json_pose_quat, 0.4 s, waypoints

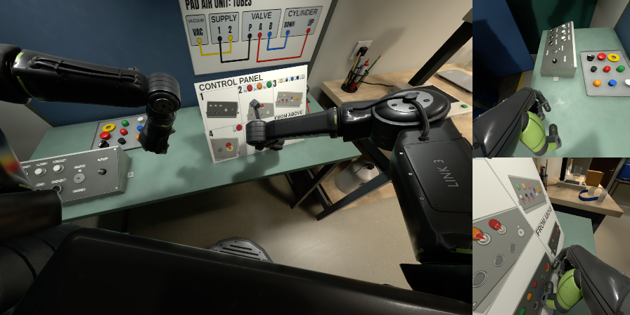R 546 -39 42, 41 24 -88, 37 -93 -8, 14, tips 17 26 106, 17 68 108, 6 43 74, -10 40 66, -21 39 60. L 397 308 150, 50 8 -86, 71 -62 35, 15, tips 17 -26 106, 17 -68 108, 7 -43 74, -10 -40 66, -21 -39 60. Base. Head 10 55. Camera 93 13 548, 56 9 -82, 17 -99 0
{"right": {"position": [0.546, -0.039, 0.042], "rotation": [0.084, -0.953, -0.174, -0.232], "gripper": 0.014, "thumb": [0.017, 0.026, 0.106], "index": [0.017, 0.068, 0.108], "middle": [0.006, 0.043, 0.074], "ring": [-0.010, 0.040, 0.066], "little": [-0.021, 0.039, 0.060]}, "left": {"position": [0.397, 0.308, 0.150], "rotation": [0.078, 0.864, 0.431, 0.249], "gripper": 0.015, "thumb": [0.017, -0.026, 0.106], "index": [0.017, -0.068, 0.108], "middle": [0.007, -0.043, 0.074], "ring": [-0.010, -0.040, 0.066], "little": [-0.021, -0.039, 0.060]}, "base": [0.000, 0.000, 0.000], "head": [0.167, 0.961]}

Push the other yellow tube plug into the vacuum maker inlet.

{"right": {"position": [0.533, -0.045, 0.057], "rotation": [0.083, -0.954, -0.173, -0.231], "gripper": 0.015, "thumb": [0.018, 0.026, 0.107], "index": [0.018, 0.068, 0.107]}, "left": {"rotation": [0.077, 0.864, 0.431, 0.249], "index": [0.018, -0.068, 0.107], "ring": [-0.010, -0.040, 0.065]}, "head": [0.166, 0.961]}
